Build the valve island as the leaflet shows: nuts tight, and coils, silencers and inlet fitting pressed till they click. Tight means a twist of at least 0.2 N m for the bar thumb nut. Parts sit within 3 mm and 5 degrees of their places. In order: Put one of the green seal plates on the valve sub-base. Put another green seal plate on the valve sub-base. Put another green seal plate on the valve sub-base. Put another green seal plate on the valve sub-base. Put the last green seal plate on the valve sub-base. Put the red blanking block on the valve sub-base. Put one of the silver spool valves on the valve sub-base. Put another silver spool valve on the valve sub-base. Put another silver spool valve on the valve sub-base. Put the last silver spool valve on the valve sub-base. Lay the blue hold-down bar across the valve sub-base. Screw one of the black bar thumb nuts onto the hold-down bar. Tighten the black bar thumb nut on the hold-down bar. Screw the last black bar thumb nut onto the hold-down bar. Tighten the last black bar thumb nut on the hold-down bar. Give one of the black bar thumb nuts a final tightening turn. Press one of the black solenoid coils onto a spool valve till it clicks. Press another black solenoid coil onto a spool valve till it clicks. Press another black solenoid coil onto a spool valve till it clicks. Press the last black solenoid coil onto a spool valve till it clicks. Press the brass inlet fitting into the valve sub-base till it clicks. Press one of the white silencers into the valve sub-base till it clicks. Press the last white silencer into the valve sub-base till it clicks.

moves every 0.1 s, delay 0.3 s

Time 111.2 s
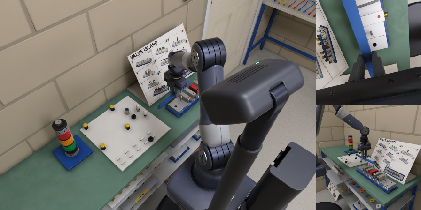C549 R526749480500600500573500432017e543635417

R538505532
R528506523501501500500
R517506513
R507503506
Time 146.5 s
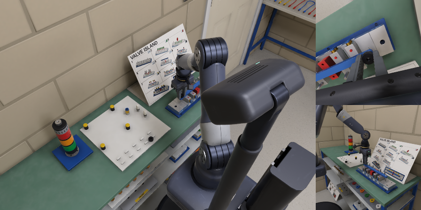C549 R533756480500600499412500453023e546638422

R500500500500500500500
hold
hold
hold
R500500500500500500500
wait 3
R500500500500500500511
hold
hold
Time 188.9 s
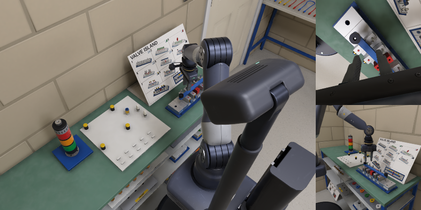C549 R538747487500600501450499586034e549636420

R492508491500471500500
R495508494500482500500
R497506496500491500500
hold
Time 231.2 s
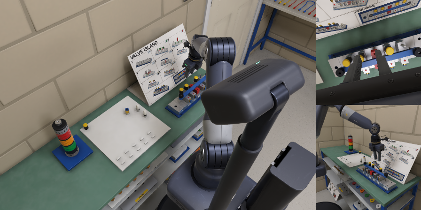C549 R540742505487598512570500571032e555640427

R443502468
R443502469500501500500
R441502469
R441503469
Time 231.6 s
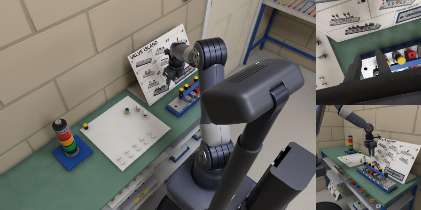C549 R516743491488598512570500571032e545636419

R443503471
R442502471
R442502472
R440502471500501501500
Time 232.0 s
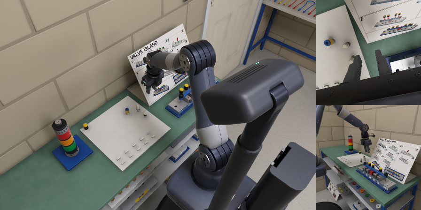C549 R487744476489599513571499571032e531636413

R441502472
R442502473
R442502474
R442503475
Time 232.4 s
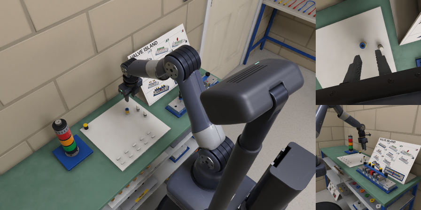C549 R464745465489599513571499570032e522638410

R441504475
R444507476500501501500
R447513477
R453519480
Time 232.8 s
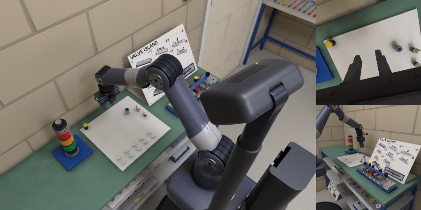C549 R435747453489599513571499570032e504647406

R464526485
R474531489
R486528494
R496519498
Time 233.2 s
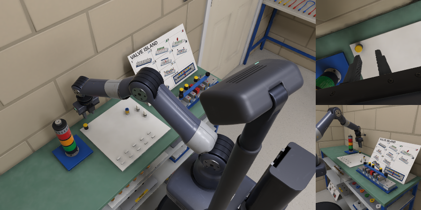C549 R416754445489599513572499569032e493657405

R501509500
hold
hold
R501499500
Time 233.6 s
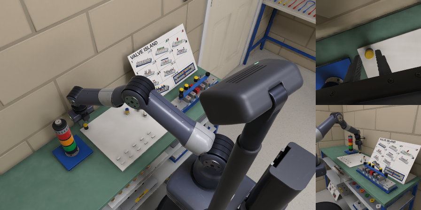C549 R411765443489599513572499569032e486666405

hold
hold
R502499501
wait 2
R502499500
hold
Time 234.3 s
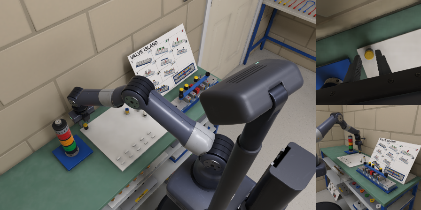C549 R411765443488598513572499569032e486667405

hold
R502507499
R502516498
R502518499
R501512500
R502507500
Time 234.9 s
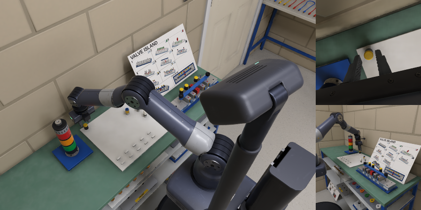C549 R411766443488598513572500569032e486667405

hold
hold
hold
R501498500500500501468
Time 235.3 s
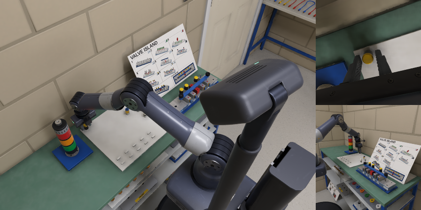C549 R412773442488598513572499569032e484670406

hold
R501499500
hold
hold
hold
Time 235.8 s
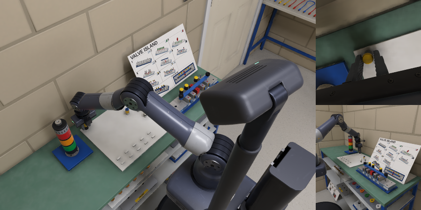C549 R412772442488598513572500569021e485669406

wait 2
R501490500
R502477500
R505460502
R512451505
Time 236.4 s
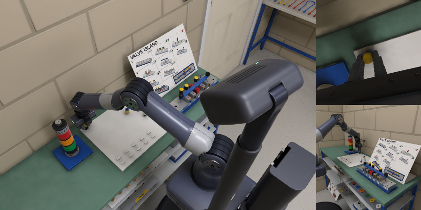C549 R412772442488598513572500569020e485670406

R526454511
R540461517
R551474522
R557484525
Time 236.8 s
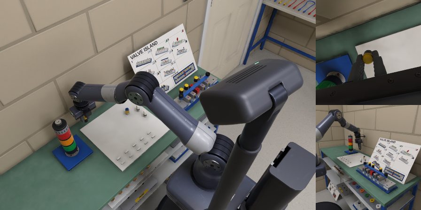C549 R415755444487598513572500570020e490661404

R561493527500499499500
R562497528
R563499528
R562499528
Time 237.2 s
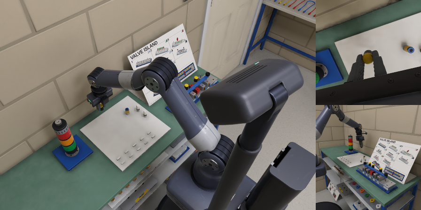C549 R440745455487598513572500570020e508645407

R562499529
R563499530500500499500
R561499529
R560499530
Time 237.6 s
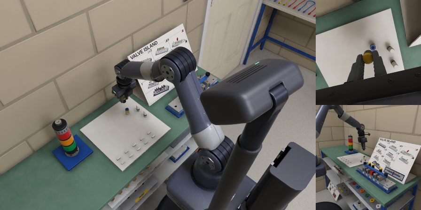C549 R463745466487598513571500570020e519639409

R560499530500499500500
R561500531
R561500532
R560500532500500499500
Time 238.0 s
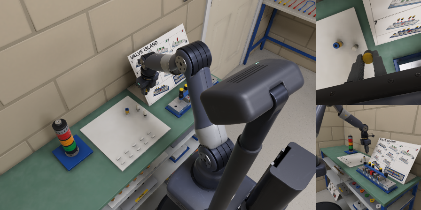C549 R490745479487598513571500570020e531636414

R560499533
R559499533
R558500532
R558500533500499499500
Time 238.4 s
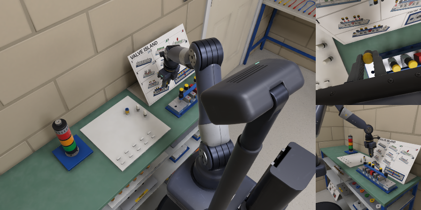C549 R516745493487598512570501571020e542637420

R557500533
R555501532
R549503528
R543506524
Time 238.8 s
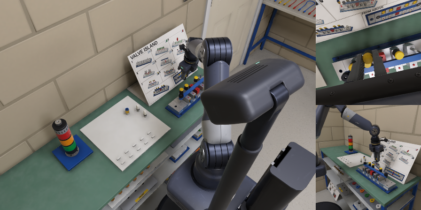C549 R541745508487598512570500572020e552641428

R528509516
R514510508
R505506503
R501502500
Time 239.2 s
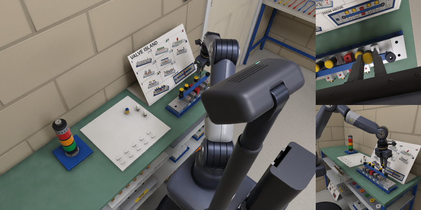C549 R562748520487599512570501572020e563650439

hold
hold
hold
hold
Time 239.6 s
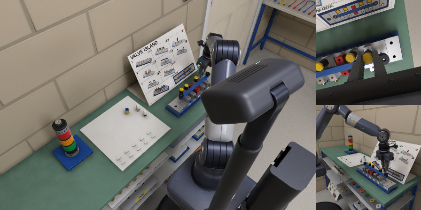C549 R563750521488599512570500572020e564652440

R499499499
R499499498
hold
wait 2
R500500500
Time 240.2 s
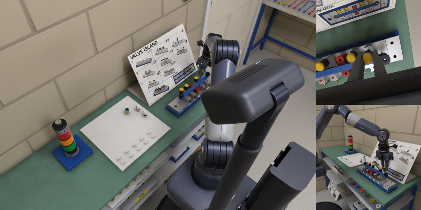C549 R563750521488599512570500572020e564651440

R499501500
R499503500
R500504500
R500504500
R500504499
R500504499
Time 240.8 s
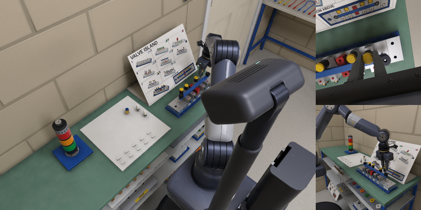C549 R562751521488599512570500572020e564652440

R500504499
R500504499
R500504499
R500504499
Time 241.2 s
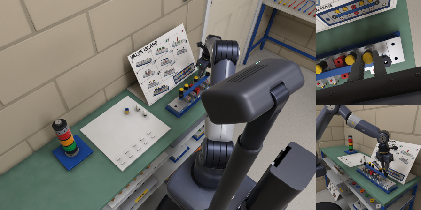C549 R562753521488598512570500572020e564653441

R500504499
R500504499
R500504499
R500504499
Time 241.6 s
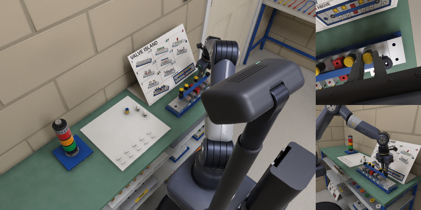C549 R562755521488599512570500572020e564654442

R500503499
R500505499
R500506499
R500508499
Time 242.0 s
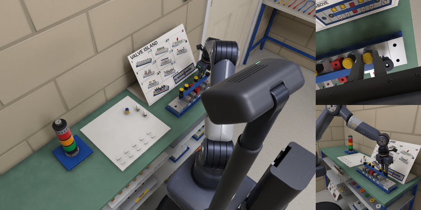C549 R562757521488598512570500572020e564654442

R500510499
R500511499
R500512499
R500500500
hold
R500500500500500500500
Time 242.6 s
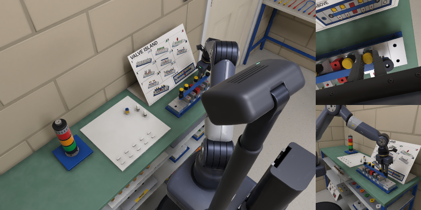C549 R562757521487598513570500572020e564654442

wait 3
R500499499
R500498499
hold
hold
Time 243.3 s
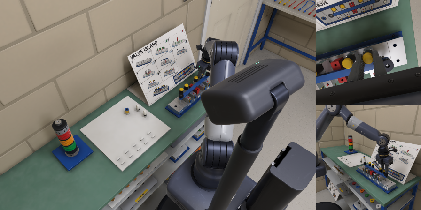C549 R562757521488598512570500572020e564654442

R500496499
hold
hold
R500499499
hold
hold
hold
R500499499500500500510
R500499499500500500507
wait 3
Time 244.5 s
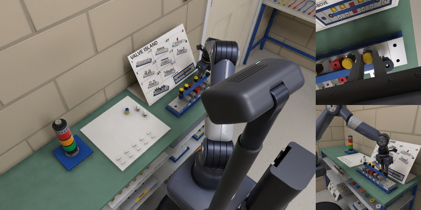C549 R562757521488598512570500572023e564654442

hold
R500487499
R499474498500500500504
R493464494500501500500
R483464488499502500500
R467475477498505499500
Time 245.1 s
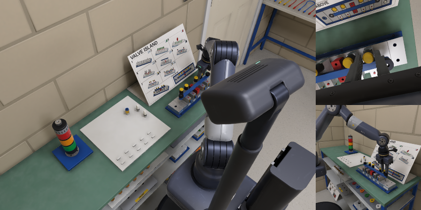C549 R562755521487598512570500572027e564653441

R452491468497507499500
R444500463497508499500
R444503463497509499500
R442503462497509499500
